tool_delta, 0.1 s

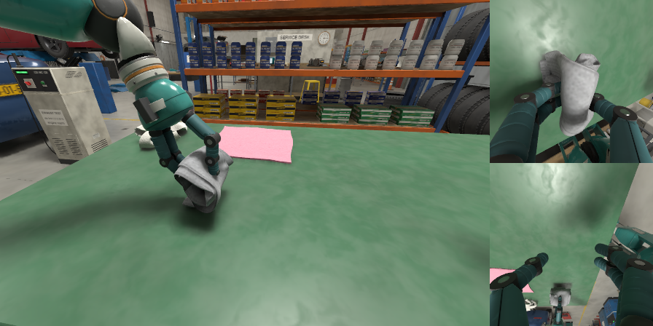R 341 71 160, -30 96 2, -8 0 -100, 70, tips 0 -44 145, 12 43 147, -12 43 147. L -75 165 278, 42 90 -12, 87 -43 -24, 20, tips 0 24 146, 12 -14 147, -12 -13 147. Base. Head 6 29. Camera 1059, 0 48 88, 100 0 0

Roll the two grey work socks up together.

R500500500500500500499t500500500i500500500m500500500 L500507494488500500485t500496499i500503499m500503499 B500500500
